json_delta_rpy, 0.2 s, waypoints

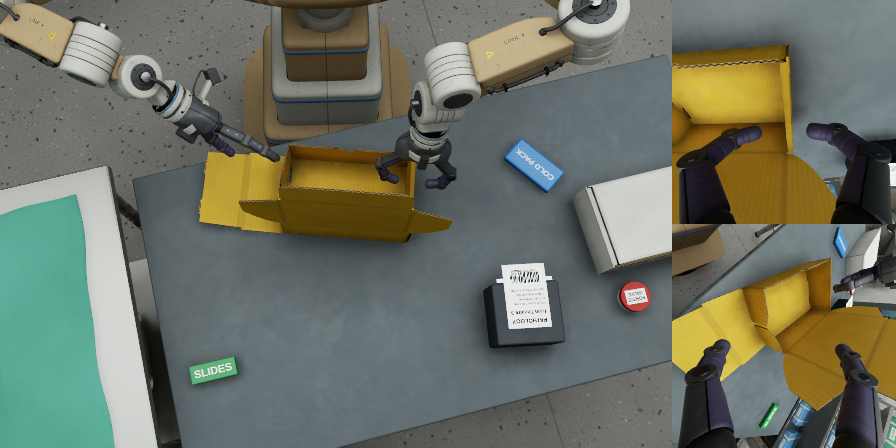R 383 -139 162, 29 65 -70, 33 62 71, 126, tips 0 -72 147, 0 70 148. L 429 147 100, 26 -9 -96, 14 99 -6, 46, tips 0 32 130, 0 -31 130. Base. Camera 789 1 1280, -24 1 -97, 3 100 0

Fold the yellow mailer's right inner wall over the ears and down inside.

{"right": {"position": {"x": 2.4, "y": -11.7, "z": -15.0}, "rotation": {"roll": -4.2, "pitch": 2.5, "yaw": -2.1}, "grip": 0.87, "thumb": {"thumb_x": 0.0, "thumb_y": 11.0, "thumb_z": -1.1}, "index": {"index_x": 0.0, "index_y": -8.3, "index_z": -0.7}}, "left": {"position": {"x": -0.5, "y": -14.0, "z": 6.9}, "rotation": {"roll": 1.0, "pitch": 0.9, "yaw": -11.8}, "thumb": {"thumb_x": 0.0, "thumb_y": -0.1, "thumb_z": -0.1}, "index": {"index_x": 0.0, "index_y": -0.1, "index_z": -0.1}}, "base": {"forward": 0.0, "left": -0.2, "turn_left": 0.0}}
